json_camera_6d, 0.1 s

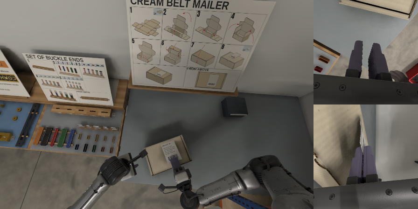R 88 284 703, -30 -70 65, -11 -65 -75, 0. L -113 283 669, 25 26 93, 35 87 -34, 14. Base. Head -8 69. Camera 887, 0 -36 -93
{"right": {"position": [0.088, 0.284, 0.703], "rotation": [-0.947, 0.299, -0.114, -0.115, -0.651, -0.751], "gripper": 0.000}, "left": {"position": [-0.113, 0.283, 0.669], "rotation": [0.902, -0.415, -0.121, 0.355, 0.871, -0.339], "gripper": 0.014}, "base": [0.000, 0.000, 0.000], "head": [-0.140, 1.200]}

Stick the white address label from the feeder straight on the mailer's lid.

{"right": {"position": [0.089, 0.294, 0.713], "rotation": [-0.947, 0.300, -0.116, -0.115, -0.652, -0.750], "gripper": 0.000}, "left": {"position": [-0.113, 0.283, 0.669], "rotation": [0.902, -0.415, -0.122, 0.355, 0.871, -0.339], "gripper": 0.014}, "base": [0.000, 0.000, 0.000], "head": [-0.140, 1.200]}
